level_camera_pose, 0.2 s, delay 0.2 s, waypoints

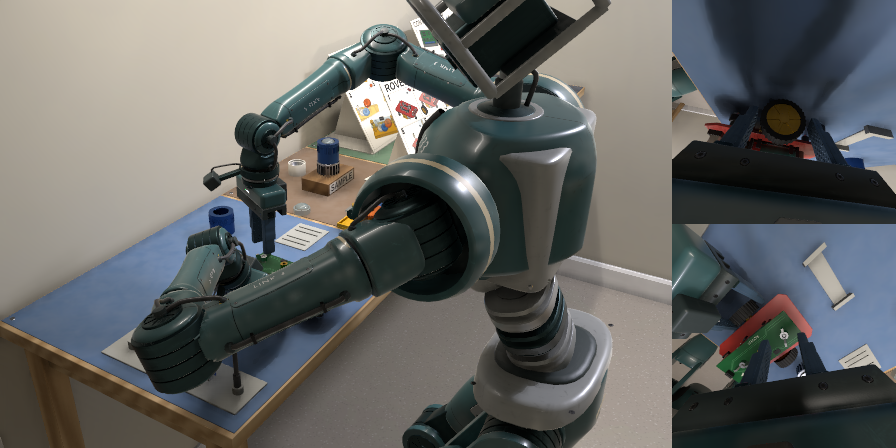R -136 622 1114, -1 100 0, -51 -1 86, 38. L -136 711 1033, 29 84 46, -85 1 52, 70. Base. Camera 745, 0 47 88, 100 0 0
R466655528499600500449499586038 L466678508529584546415501552070 B500500500

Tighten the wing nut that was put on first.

R466660528499600500449499586035 L466678508528583547415499552070 B501500500
